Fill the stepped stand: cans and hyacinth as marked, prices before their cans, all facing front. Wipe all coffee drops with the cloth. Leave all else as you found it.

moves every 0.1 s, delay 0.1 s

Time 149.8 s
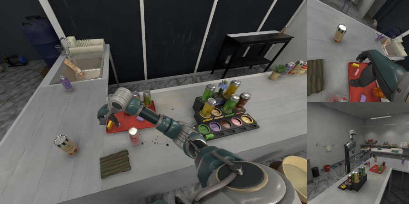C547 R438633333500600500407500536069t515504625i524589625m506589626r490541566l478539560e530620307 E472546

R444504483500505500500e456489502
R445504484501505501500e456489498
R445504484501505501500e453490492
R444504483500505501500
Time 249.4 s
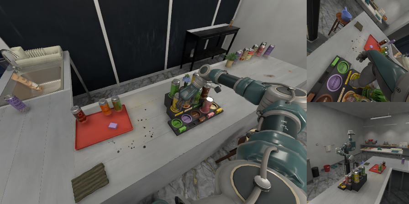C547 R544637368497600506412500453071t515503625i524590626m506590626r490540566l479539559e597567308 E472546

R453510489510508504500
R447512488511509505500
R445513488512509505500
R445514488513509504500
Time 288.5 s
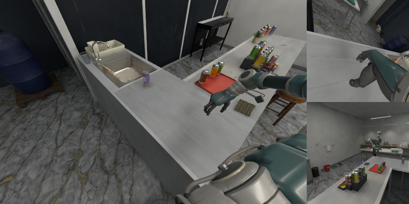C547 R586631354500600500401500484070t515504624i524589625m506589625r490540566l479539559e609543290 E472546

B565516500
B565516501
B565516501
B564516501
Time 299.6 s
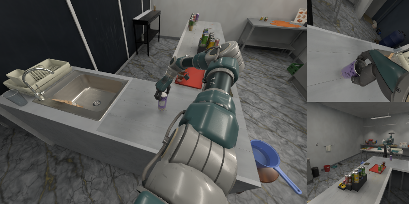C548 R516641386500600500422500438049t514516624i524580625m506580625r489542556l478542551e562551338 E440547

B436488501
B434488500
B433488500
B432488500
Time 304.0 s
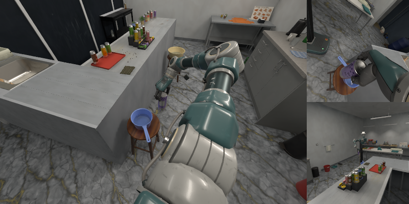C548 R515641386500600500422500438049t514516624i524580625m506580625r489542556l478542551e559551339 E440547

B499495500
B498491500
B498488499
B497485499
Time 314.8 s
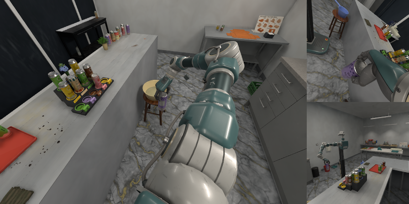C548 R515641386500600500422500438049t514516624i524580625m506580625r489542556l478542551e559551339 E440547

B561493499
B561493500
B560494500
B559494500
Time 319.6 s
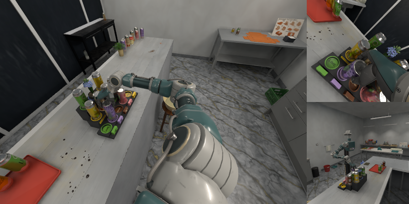C548 R430640365500600500400500500049t514516624i524580625m506580625r489542556l478542551e532590342 E440547

hold
R500500498501500499500
R499503498501500498500
R499506498
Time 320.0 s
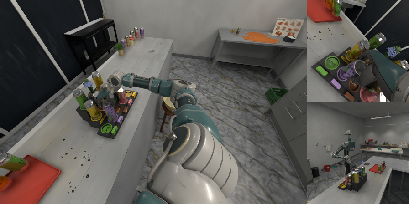C548 R430641365501600500400501500049t514516624i524580625m506580625r489542556l478542551e532590342 E440547

R500507498
R501509498
R501509498
R501508498
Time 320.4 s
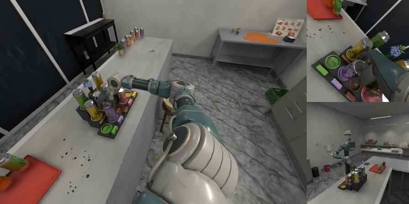C548 R430644365501600500400501500049t514516624i524580625m506580625r489542556l478542551e531591341 E440547

R500505499
R500502499
hold
R501498498
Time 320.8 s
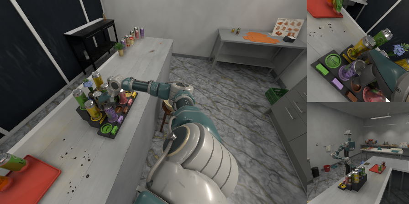C548 R430647365501600500400501500049t514516624i524580625m506580625r489542556l478542551e531592341 E440547

hold
hold
hold
R500499498t501511499i500494500m500494499
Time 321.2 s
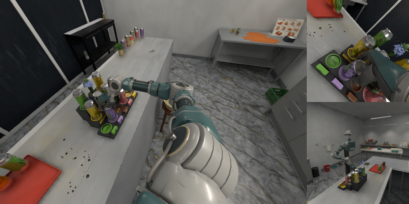C548 R430647365501600500400501500049t514516624i524580625m506580625r489542556l478542551e531592341 E440547

Rt501500500i500499500m500499500
Rt500499500i500501500m500501500
Rt500499500i500502500m500502500
Rt500499500i500502500m500502500
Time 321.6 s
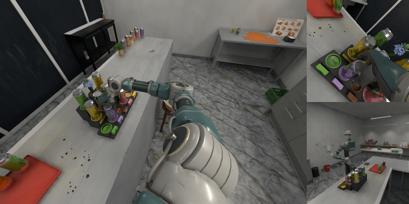C548 R430647365501600500400501500053t515513624i524581626m506581625r489542556l478542551e531592341 E440547

Rt500498500i500503500m500503500
Rt500495500i500504500m500505500r500500503l501498502
Rt500496500i500502500r500499504l500499502
Rm500501500r501497504l501498505
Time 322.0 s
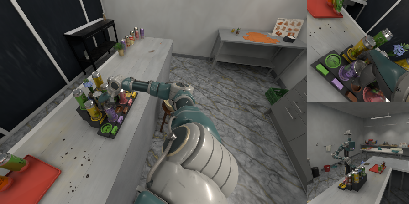C548 R429647365501600500400501500061t515510624i524585626m506586625r490542558l478541552e531592341 E440547

Rm500499500r500499505l500500504
R501493498t500498500i499502500m500501500r500499505l500499502
R501482498m500501500r500501503l500500502
R501473499r500500502
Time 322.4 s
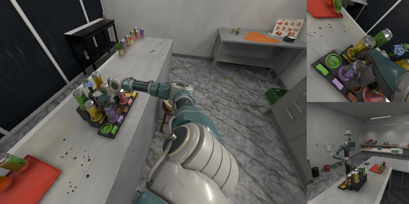C548 R430647365501600500400501500063t515508624i524586626m506586625r490540563l478540556e531592341 E440547

R500471499r500500502l501500502
R500478498
R500489498l500500501
Rl500500501
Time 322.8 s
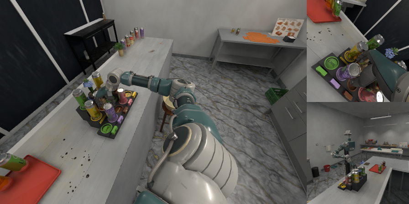C548 R430636365501600501400501500065t514507624i523587626m506587625r490540566l479539559e531589342 E440547

hold
hold
hold
Re497511496
Re495520492
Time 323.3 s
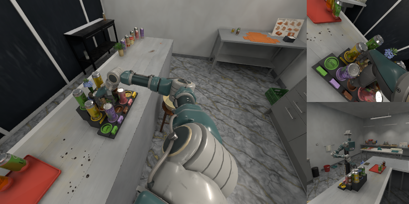C548 R430636365501600501400501500065t514507624i523587626m506587625r490540566l478539559e531590342 E440547

Re493524490
Re491524489
Re490525488
Re488525487
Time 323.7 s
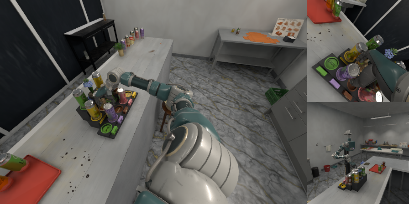C548 R430636365501600500400501500065t514507624i523587626m506587625r490540566l478539559e528600337 E440547

Re490519489
hold
hold
R501498498
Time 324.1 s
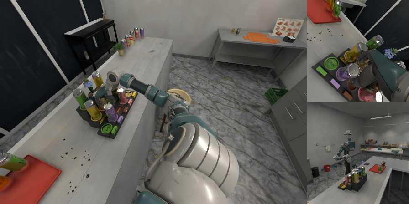C548 R430636365501600501400501500065t514507624i523587626m506587625r490540566l478539559e526605335 E440547

R501487498
R500474498500501501500t501498500i500502500m500502500
R497460498500503502500
R492453497500505501500t500498500
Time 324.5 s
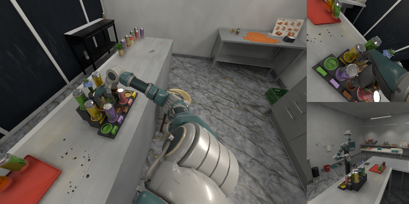C548 R430630365500600500400500501067t515506624i523588626m506588625r490540566l478539559e526602336 E440547

R480453496500507500500
R466461494500508500500
R454475492500508500500
R447487491500508500500
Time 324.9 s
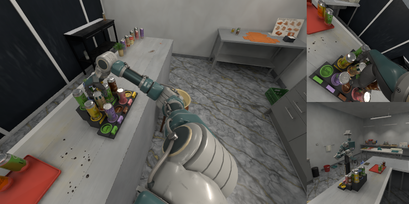C548 R419612364500600500401500511069t515505624i523589626m506589625r490540566l478539559e511598338 E440547

R445495491500508500500
R445499491500508500500
R446503491500508501500
R448508491501508501500
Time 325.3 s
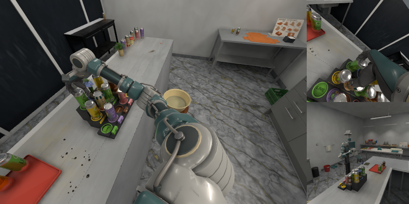C548 R397611360501600499402501522069t515505624i523589626m506589625r490540566l478539559e490595334 E440547

R457518493501507500500
R468527494501506500500
R483529497
R495524498
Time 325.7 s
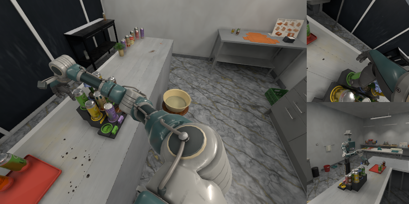C548 R381618358501600500405501531069t515505624i523589626m506589625r490540566l478539559e479595328 E440547

R501514499
R501505498500500501500
R500499498
hold
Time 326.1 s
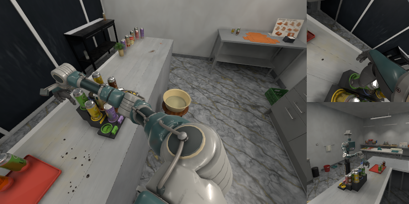C548 R380623358500600500405500531069t515505624i523589626m506589625r490540566l478539559e480596327 E440547

B500500501
B500499508
B501496521
B501493537
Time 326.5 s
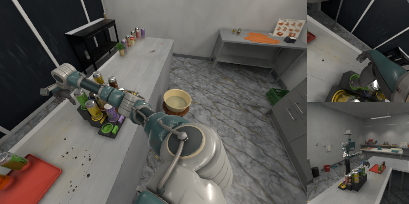C548 R380623358500600500405500531069t515505624i523589626m506589625r490540566l478539559e479596328 E440547

B502490551
B503488562
B503486570
B503485575
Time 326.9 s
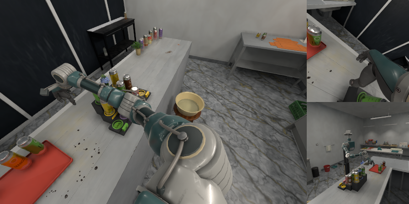C548 R380623358500600500405500531069t515505624i523589626m506589625r490540566l478539559e480596327 E440547

B503485577
B504486576
B504487571
B503488562
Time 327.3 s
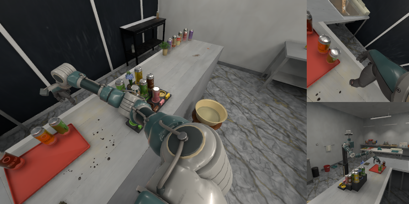C548 R380623358500600500405500531069t515505624i523589626m506589625r490540566l478539559e480596327 E440547

B502490551
B501493538
B501496523
hold
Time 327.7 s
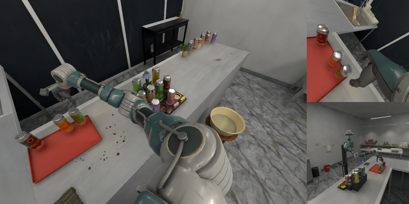C548 R380623358500600500405500531069t515505624i523589626m506589625r490540566l478539559e480596327 E440547

hold
hold
hold
hold
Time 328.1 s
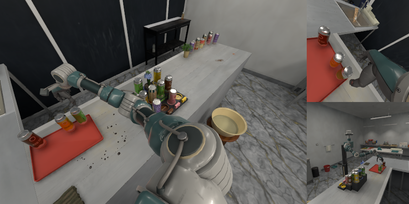C548 R380623358500600500405500531069t515505624i523589626m506589625r490540566l478539559e480596327 E440547

hold
R501509499
R501518500
R501526500
R500527501
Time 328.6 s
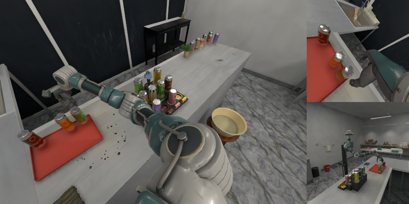C548 R380627358500600500405500531069t515505624i523589626m506589625r490540566l478539559e480598327 E440547

R500524500
R500517499
R501509498
hold
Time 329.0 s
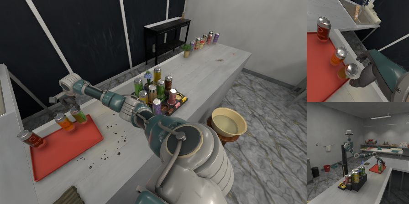C548 R380637359500600500405500531069t515505624i523589626m506589625r490540566l478539559e481601325 E440547

R501499499
hold
R500500498
R499506498
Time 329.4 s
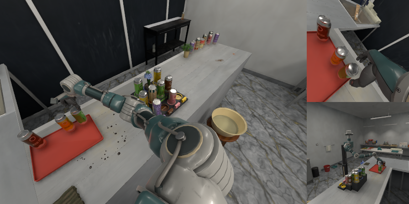C548 R380638359500600500405500531069t515505624i523589626m506589625r490540566l478539559e481601325 E440547

R498514498
R499520498501500500500
R500523498t500502500i500499500m500497500
R501520498t500508500i500493500m500492500
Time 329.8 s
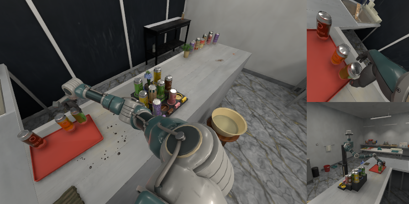C548 R379645359500600500405500531069t515505624i523589626m506588625r490540566l478539559e480603323 E440547

R501515498t500512500i500489500m500488500
R500507498t500511500i500489500m500488500
R501503498t500499500i500498500m501500500
R501502498t501507499i500499499m500498499r500500499l501500499
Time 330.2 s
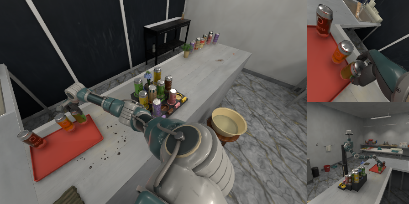C548 R379649359500600500405499531053t515512625i524580626m506580626r490540566l478539559e480604322 E440547

Rt501516498i500495499m500494498r500500497l501500497
R501500499t501521497i499491499m500490498
Rm500490498r500500497l500500497
R501497499t501522497i499488499m500487498r500500497
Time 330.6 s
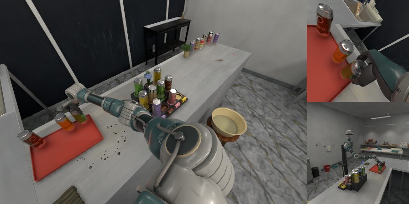C548 R379650359500600500405500531051t515514624i524581625m506580625r490540563l479540556e479604322 E440547

R501486499r500500497l501501498
R500472499500501500500t501522496r500500497l501501498
R500455498500504500500m500488497r500500497l500501498
R500445497500507500500
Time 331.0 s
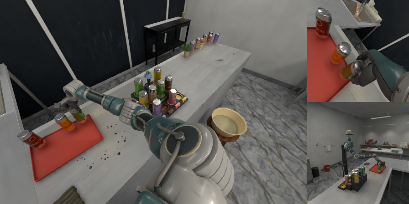C548 R379641359500600500406500533051t515514625i524580625m506579626r490540560l479541553e480602323 E440547

R501440497500509500500t502523496r500501498l500500498
R501439498500511500500
R503440499500511500500
R507442498500511500500r500501499l500501499
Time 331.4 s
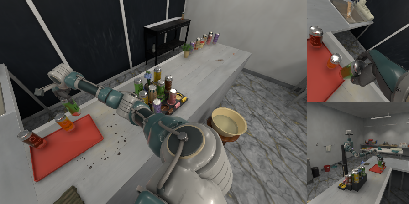C548 R380617359500600500412500547051t515514625i524580625m506579626r490541558l479541552e478595327 E440547

R521448498500511500500e505484512
R535458498500511500500
R549473500500511500500r499501499
R556487499500511500500
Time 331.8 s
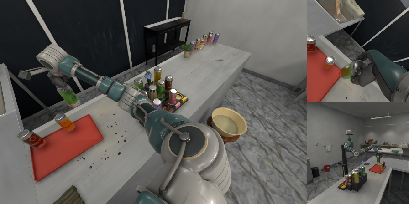C548 R392600359499600500420499560051t515514625i524580625m506579626r490542557l478542551e484592332 E440547

R559497499500511499500
R559500499499511499500
R558501499499511499500
R559501498500511499500
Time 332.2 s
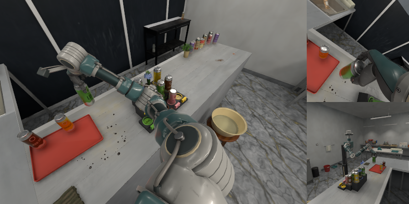C548 R416600360500600500431500572051t515514625i524580625m506579626r490542556l478542551e502598336 E440547

R559500498500511499500
R559500498500511500500
R559501499500511500500
R559501499499511499500e556495500
